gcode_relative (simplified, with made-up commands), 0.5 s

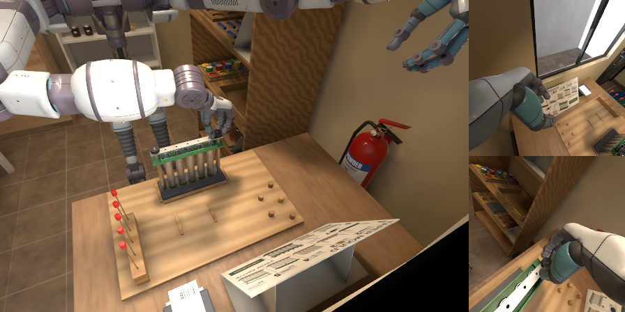R 510 228 247, 1 0 -100, -38 92 0, 24, tips 22 34 153, 34 78 155, 9 79 155. L 809 542 596, -26 -47 -85, -96 20 18, 42, tips 22 -27 153, 30 -89 155, 6 -89 154. Base. Camera 1145 -17 807, -63 32 -71, 41 91 4

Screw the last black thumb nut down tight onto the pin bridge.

T1 G91 G1 X0.7 Y0.3 Z0.3 A0.3 B0.1 C-24.2 S5.6
T1 M100 (thumb) 2.0 16.2 -4.9
T1 M100 (index) -1.2 -8.5 -2.9
T1 M100 (middle) -1.0 -6.6 -3.2
